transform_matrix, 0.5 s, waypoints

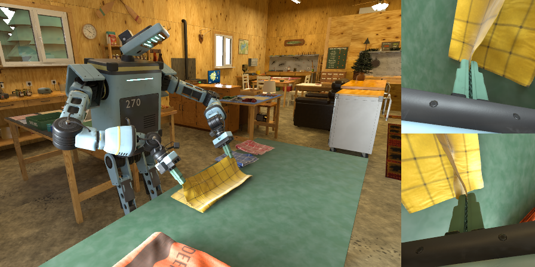R 517 -166 899, 62 18 -76, 78 -4 63, 2. L 541 188 896, 60 -22 -77, -78 5 -62, 2. Base. Camera 1124 -823 1374, -58 76 -29, 80 61 -2
right matrix: -0.081 0.778 0.623 0.517 0.982 -0.044 0.182 -0.166 0.169 0.627 -0.760 0.899; gripper: 0.002
left matrix: -0.169 -0.781 0.601 0.541 -0.975 0.046 -0.215 0.188 0.141 -0.623 -0.770 0.896; gripper: 0.002
base: 0.000 0.000 0.000

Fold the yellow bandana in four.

right matrix: -0.065 0.745 0.663 0.480 0.988 -0.044 0.146 -0.163 0.138 0.665 -0.734 0.853; gripper: 0.000
left matrix: -0.159 -0.747 0.646 0.505 -0.981 0.045 -0.189 0.191 0.112 -0.664 -0.739 0.851; gripper: 0.000
